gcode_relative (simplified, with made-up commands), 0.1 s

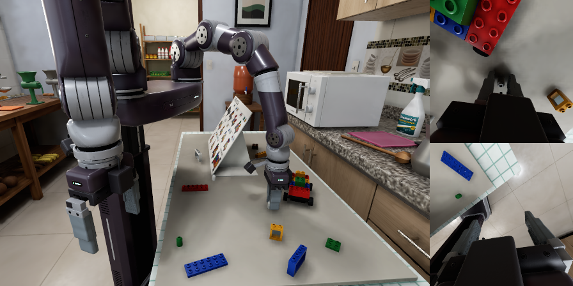R 206 -414 985, 0 0 -100, 0 -100 0, 94. L 452 -14 832, 0 0 -100, 37 -93 0, 29. Base. Camera 490 -665 1262, -32 88 -34, 94 35 1

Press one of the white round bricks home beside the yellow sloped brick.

T2 G91 G1 X0.0 Y0.0 Z0.0 A0.0 B0.0 C0.0 S7.6
